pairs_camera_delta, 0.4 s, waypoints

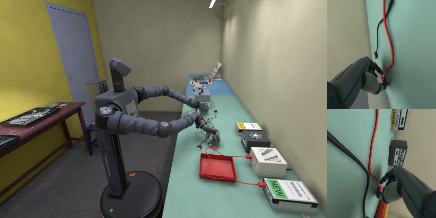R 320 230 1032, -5 86 -50, 99 -2 -12, 11, tips 15 29 124, 15 65 125, 6 44 74, -10 40 66, -22 39 59. L 382 18 1553, 13 27 95, -99 2 13, 11, tips 14 -29 124, 15 -66 125, 6 -43 74, -10 -40 66, -21 -39 60. Base. Camera 627, -6 -93 -37

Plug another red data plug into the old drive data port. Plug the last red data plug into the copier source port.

R: position x=+0 y=+1 z=+0 rotation rx=-0.1 ry=+0.0 rz=-0.3 grip=-9 thumb thumb_x=+1 thumb_y=+7 thumb_z=+0 index index_x=+0 index_y=-5 index_z=+0 middle middle_x=+0 middle_y=+0 middle_z=-1 ring ring_x=+0 ring_y=-1 ring_z=-1 little little_x=+0 little_y=+0 little_z=+0 | L: position x=+0 y=+1 z=+1 rotation rx=-0.5 ry=-0.6 rz=+0.2 grip=-11 thumb thumb_x=+1 thumb_y=-8 thumb_z=+0 index index_x=+1 index_y=+8 index_z=+1 middle middle_x=+0 middle_y=+0 middle_z=+0 ring ring_x=+0 ring_y=+0 ring_z=+0 little little_x=+0 little_y=+0 little_z=-1 | base forward=+0 left=+0 turn_left=+0.0
